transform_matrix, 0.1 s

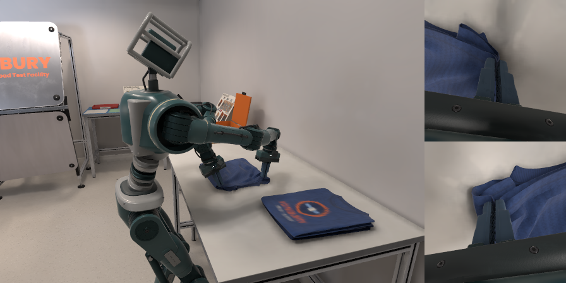R 546 -20 40, -19 0 -98, -98 9 19, 4. L 305 -14 40, 38 -2 -93, -92 5 -38, 5. Base. Camera -201 -1052 581, 39 87 -28, 91 -41 -1
right matrix: -0.092 -0.978 -0.187 0.546 -0.996 0.093 -0.001 -0.020 0.018 0.186 -0.982 0.040; gripper: 0.004
left matrix: -0.051 -0.924 0.378 0.305 -0.999 0.047 -0.019 -0.014 0.000 -0.378 -0.926 0.040; gripper: 0.005
base: 0.000 0.000 0.000

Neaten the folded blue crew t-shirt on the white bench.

right matrix: -0.091 -0.978 -0.187 0.544 -0.996 0.093 -0.001 -0.019 0.018 0.187 -0.982 0.039; gripper: 0.006
left matrix: -0.049 -0.920 0.390 0.304 -0.999 0.047 -0.015 -0.013 -0.005 -0.390 -0.921 0.038; gripper: 0.007
